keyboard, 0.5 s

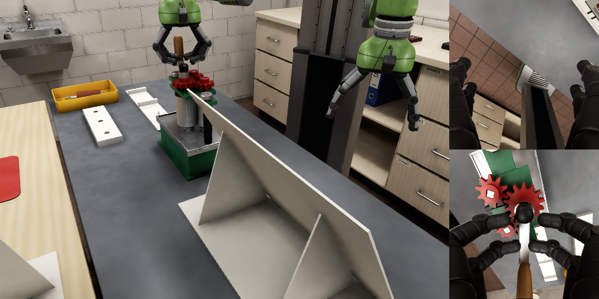R -102 245 803, 0 100 0, -97 0 -23, 29, tips 19 -22 131, 18 23 130, -18 13 130, -18 -12 130. L 285 286 597, 0 100 0, -93 0 37, 126, tips 18 74 147, 18 -74 147, -18 -74 147, -18 74 147. Base. Camera 1345, 0 52 85, 100 1 0

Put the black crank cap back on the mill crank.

R> d35 r3 w31 q15 thumb 0 2 -1 index 0 -5 0 middle 0 2 0 ring 0 -2 0
